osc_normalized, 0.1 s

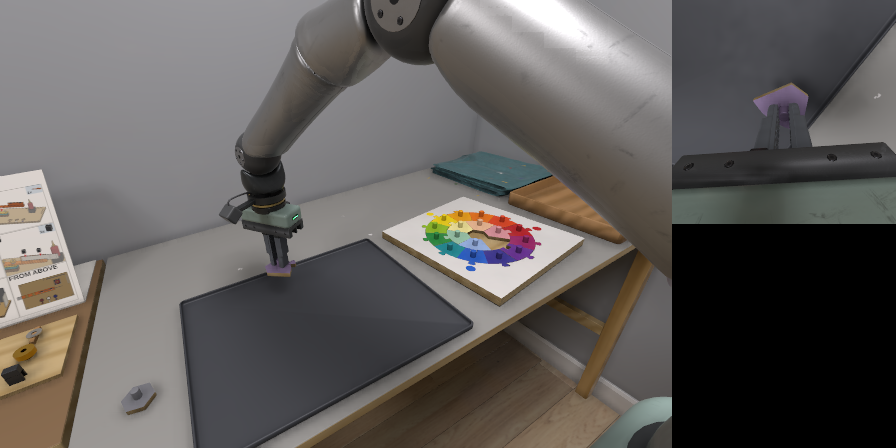R 632 195 79, 0 0 -100, 82 57 0, 11. Base. Camera 95 323 437, 79 -39 -47, -47 -88 -7

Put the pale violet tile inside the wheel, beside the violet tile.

[-0.043, -0.148, 0.000, 0.001, -0.001, -0.100, 1.00, 0.000, 0.000, 0.000]
